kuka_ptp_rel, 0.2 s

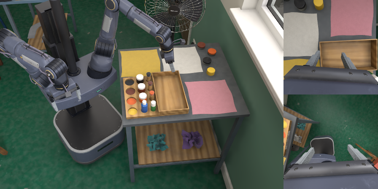R joints -11 7 7 91 -20 88 20, 396 -204 216, 0 0 -100, 0 -100 0, 110. L joints -36 15 -60 93 -16 57 35, 451 420 142, 19 23 -96, 78 -63 0, 70. Torso joints 381. Base. Camera 1276 -413 1238, -52 39 -76, 60 80 -1

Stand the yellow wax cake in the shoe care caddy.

L: PTP_REL {A1 11.41, A2 3.40, A3 3.25, A4 -6.71, A5 6.97, A6 0.57, A7 -10.92}
